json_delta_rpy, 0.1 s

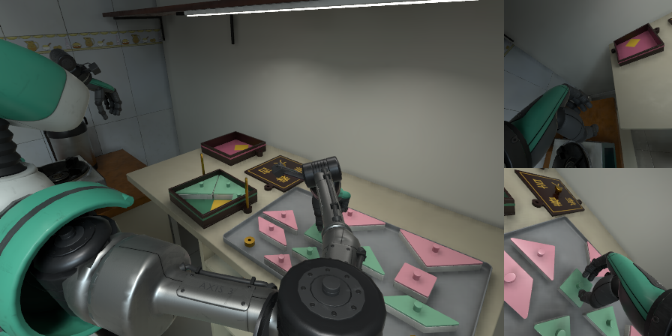R 547 -368 63, 0 0 -100, 100 5 0, 25, tips 15 27 125, 23 67 126, 6 67 125, -10 41 66, -22 39 59. L 533 425 245, 1 -1 -100, -99 -16 -1, 36, tips 15 -22 125, 21 -72 126, 4 -73 125, -12 -73 122, -27 -75 109. Base. Camera -50 -548 529, 75 49 -46, 53 -85 -3

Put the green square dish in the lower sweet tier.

{"right": {"position": {"x": 0.2, "y": -0.1, "z": -6.0}, "grip": 0.18, "thumb": {"thumb_x": -0.1, "thumb_y": 2.9, "thumb_z": 0.0}, "index": {"index_x": 0.0, "index_y": -2.5, "index_z": 0.0}, "middle": {"middle_x": 0.0, "middle_y": -2.5, "middle_z": 0.0}}}
